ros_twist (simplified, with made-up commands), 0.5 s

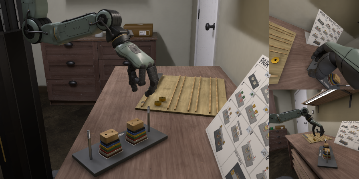R 517 -94 132, 0 -1 -100, 92 -39 1, 43, tips 19 25 149, 31 86 150, 8 87 150, -13 48 79. Base. Camera 737 -924 452, -27 90 -35, 96 28 -2

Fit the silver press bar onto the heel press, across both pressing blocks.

twist: {linear: {x: 0.007, y: 0.235, z: -0.024}, angular: {x: 0.00, y: 0.00, z: 0.23}}
gripper: {position: 0.043}
thumb: {thumb_x: 0.000, thumb_y: 0.000, thumb_z: 0.000}
index: {index_x: 0.000, index_y: 0.000, index_z: 0.000}
middle: {middle_x: 0.000, middle_y: 0.000, middle_z: 0.000}
ring: {ring_x: 0.000, ring_y: 0.000, ring_z: 0.000}
cmd_vel: {linear: {x: 0.000, y: 0.000}, angular: {z: 0.000}}
